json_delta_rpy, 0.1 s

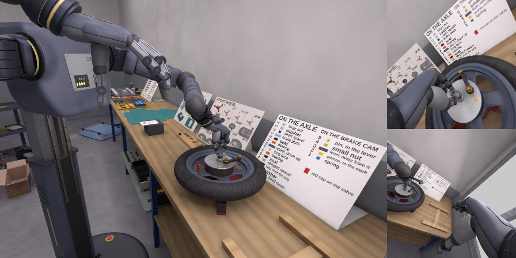R 469 -241 459, 21 15 -97, 79 55 26, 96, tips 15 -11 124, 21 103 125, 4 105 126, -13 105 122, -28 103 103. L 560 188 164, 3 3 -100, -65 -76 -4, 5, tips 15 -32 125, 15 -61 126, 6 -43 74, -10 -40 66, -22 -39 60. Base. Camera 694 -568 523, -29 89 -34, 95 32 2

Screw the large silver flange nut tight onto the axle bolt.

{"left": {"position": {"x": 0.1, "y": -0.1, "z": -0.6}, "rotation": {"roll": -0.1, "pitch": 0.0, "yaw": -11.5}, "grip": 0.00, "thumb": {"thumb_x": 1.1, "thumb_y": -7.1, "thumb_z": -2.4}, "index": {"index_x": 1.5, "index_y": 7.1, "index_z": -2.8}, "middle": {"middle_x": 0.0, "middle_y": 0.0, "middle_z": -1.0}, "ring": {"ring_x": 0.0, "ring_y": 0.0, "ring_z": -1.5}, "little": {"little_x": 0.0, "little_y": 0.0, "little_z": -1.0}}}
